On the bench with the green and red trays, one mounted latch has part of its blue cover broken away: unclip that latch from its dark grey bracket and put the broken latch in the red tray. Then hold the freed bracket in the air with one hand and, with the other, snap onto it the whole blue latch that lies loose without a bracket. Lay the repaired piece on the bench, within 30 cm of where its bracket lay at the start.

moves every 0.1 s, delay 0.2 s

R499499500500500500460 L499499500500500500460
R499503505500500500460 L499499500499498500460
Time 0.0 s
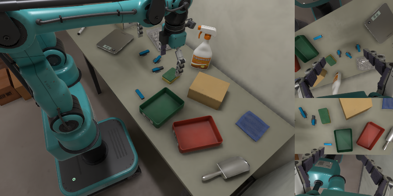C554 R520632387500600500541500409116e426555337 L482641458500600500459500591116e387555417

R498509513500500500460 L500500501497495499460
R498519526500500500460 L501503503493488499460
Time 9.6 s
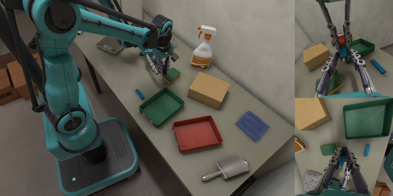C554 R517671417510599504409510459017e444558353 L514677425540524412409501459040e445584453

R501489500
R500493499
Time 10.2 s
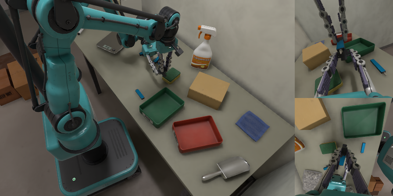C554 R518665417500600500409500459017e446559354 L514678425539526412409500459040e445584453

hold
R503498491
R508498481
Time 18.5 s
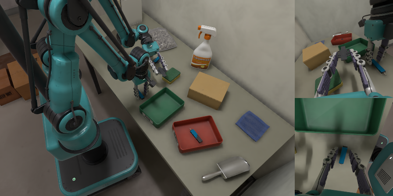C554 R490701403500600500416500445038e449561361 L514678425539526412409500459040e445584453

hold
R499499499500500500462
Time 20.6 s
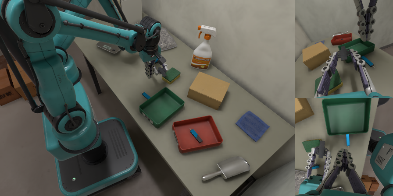C554 R501668409499600500410499457000e435556346 L514678425539526412409500459040e445584453

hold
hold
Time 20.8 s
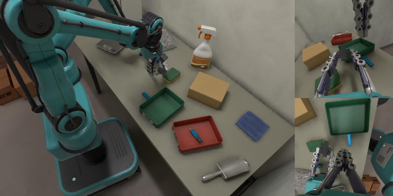C554 R502666410500600500409500458000e435556346 L514678425539526412409500459040e445584453

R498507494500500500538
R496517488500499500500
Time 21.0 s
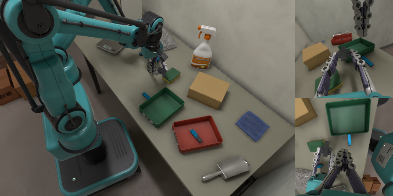C554 R503665410500600500409500458000e435556346 L514678425539526412409500459040e445584453

R495533479500494500500
R494546473500488500500
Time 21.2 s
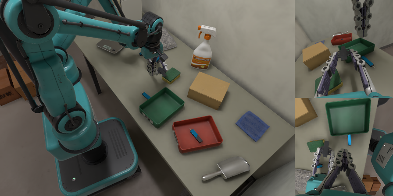C554 R502666409500600500409500458000e435556346 L514678425539526412409500459040e445584453

R494556473500482500500
R494559477500478500500
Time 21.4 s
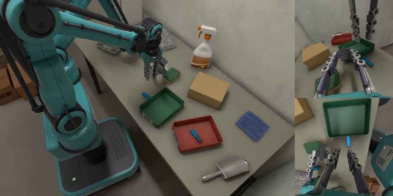C554 R502672406500600500410500456038e436556346 L514678425539526412409500459040e445584453

R495552485500478500500
R497541492500481500500
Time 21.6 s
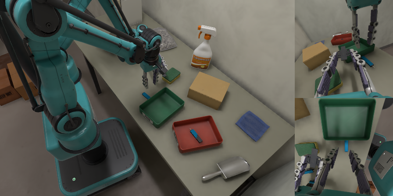C554 R501681402500600500415500447038e438556348 L514678425539526412409500459040e445584453

R498525496
R499512498500493500500
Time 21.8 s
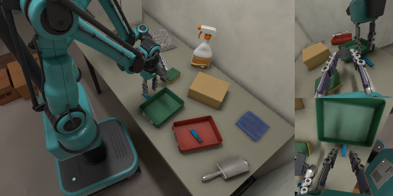C554 R501689400500600500422500437038e443558352 L514678425539526412409500459040e445584453

hold
hold
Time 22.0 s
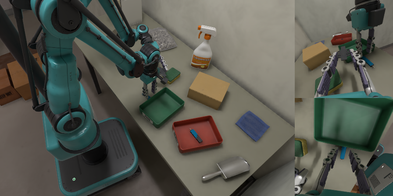C554 R501693399500600500426500432038e447559355 L514678425539526412409500459040e445584453

hold
hold
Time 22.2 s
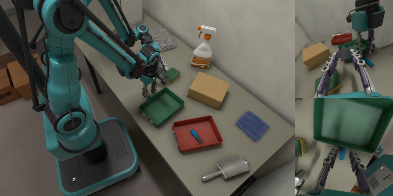C554 R500694399500600500428500431038e448560356 L514678425539526412409500459040e445584453

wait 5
R500505499
R500511498
R500517498
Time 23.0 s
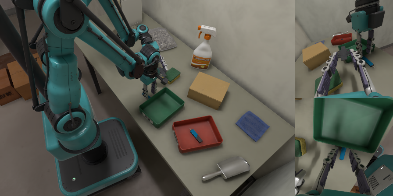C554 R501694399500600500428500431038e448560356 L514678425539526412409500459040e445584453

R500519498
R500518499
